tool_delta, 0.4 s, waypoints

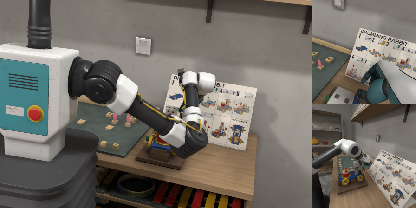R 158 501 1468, -40 89 20, 28 -9 96, 6, tips 15 31 125, 16 62 126, 6 43 74, -10 40 66, -22 39 59. Base. Camera 690, 3 32 95, 100 -9 0

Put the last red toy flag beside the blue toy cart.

R519487459502497473499t500500500i500501500m500500499r500501499l500500500 B500500500
